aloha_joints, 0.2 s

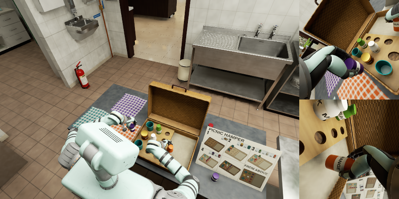R joints 38 17 -60 100 40 -133 94, 433 -86 909, 6 -53 -85, 99 10 1, 39, tips 13 12 105, 17 64 105, 3 64 106. L joints 29 51 -26 129 73 -102 70, 420 195 1032, 0 0 -100, -96 30 0, 30, tips 12 -17 104, 19 -59 105, 4 -60 105. Torso joints 349. Base. Camera -102 -247 1944, 63 34 -70, 44 -90 -5
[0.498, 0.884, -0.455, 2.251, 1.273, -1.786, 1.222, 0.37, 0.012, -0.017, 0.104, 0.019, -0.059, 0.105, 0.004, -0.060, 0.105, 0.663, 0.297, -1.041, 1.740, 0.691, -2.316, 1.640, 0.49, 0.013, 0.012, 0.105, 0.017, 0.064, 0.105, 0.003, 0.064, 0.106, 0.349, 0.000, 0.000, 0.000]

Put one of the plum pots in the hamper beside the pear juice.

[0.500, 0.885, -0.454, 2.252, 1.276, -1.787, 1.224, 0.18, 0.015, -0.050, 0.092, 0.017, -0.038, 0.098, 0.004, -0.046, 0.100, 0.676, 0.238, -1.067, 1.683, 0.695, -2.426, 1.650, 0.30, 0.015, 0.035, 0.099, 0.017, 0.049, 0.102, 0.004, 0.055, 0.103, 0.349, 0.000, 0.000, 0.000]
